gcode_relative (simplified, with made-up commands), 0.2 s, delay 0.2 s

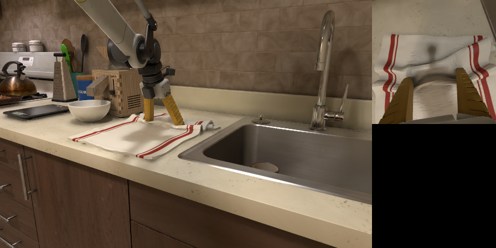R 464 705 917, 24 24 -94, 70 -71 0, 106. Camera 330 -176 1152, 22 94 -25, 97 -23 0

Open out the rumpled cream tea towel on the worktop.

G91 G1 X-13.5 Y-13.4 Z-0.1 A-1.1 B1.0 C-0.1 S105.5
